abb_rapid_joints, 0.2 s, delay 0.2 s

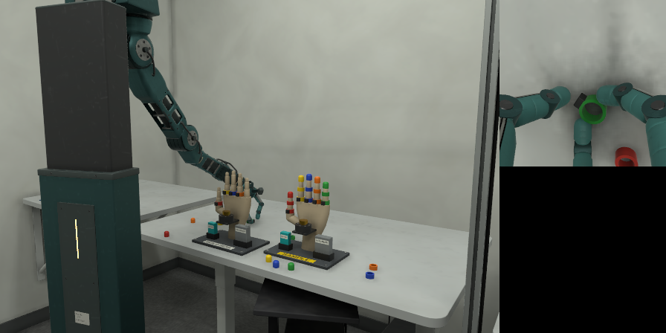R joints 12 33 31 -67 -36 -92, 587 -194 20, 17 -22 -96, -59 76 -27, 31, tips 0 -23 152, 21 12 153, -21 12 153. Torso joints 740. Base. Camera -947 -744 459, 93 34 -14, 34 -94 0
MoveAbsJ [11.9,33.2,30.9,-67.0,-35.7,-92.3], vmax, fine, tool0;
g_MoveTo 30.9;
Set_thumb [0.0,-22.7,152.3];
Set_index [21.1,12.2,152.6];
Set_middle [-21.0,12.1,152.6];
Set_torso [740.2];
Set_base [0.0,0.0,0.0];

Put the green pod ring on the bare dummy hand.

MoveAbsJ [11.9,33.2,30.8,-67.0,-35.7,-92.2], vmax, fine, tool0;
g_MoveTo 10.2;
Set_thumb [0.0,-16.7,150.4];
Set_index [13.0,7.5,148.9];
Set_middle [-13.3,8.0,149.5];
